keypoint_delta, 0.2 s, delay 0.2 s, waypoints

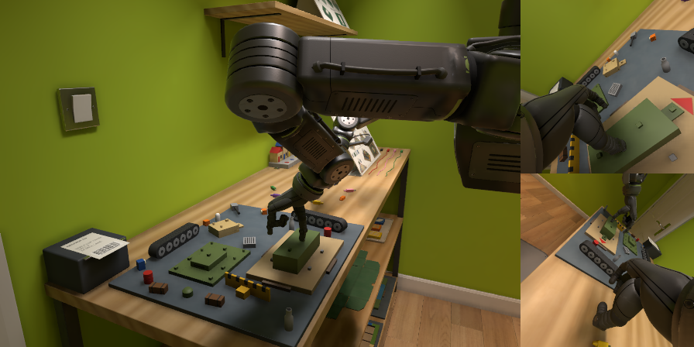R 205 329 1019, 0 100 0, -62 0 -78, 22, tips 13 15 90, 13 64 91, 5 36 62, -8 34 56, -18 33 50. L 50 339 731, 0 100 0, 89 0 -46, 42, tips 13 -2 105, 12 -77 106, 5 -36 62, -8 -34 54, -18 -33 49. Base. Camera 411, 0 27 96, 100 2 0

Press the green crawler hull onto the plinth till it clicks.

R501500501496501495501501503t501500500i500500500m500500500r500500500l500500501 L492516504496499502504499498t500500500i500500500m500500500r500500501l500500500 B501500500
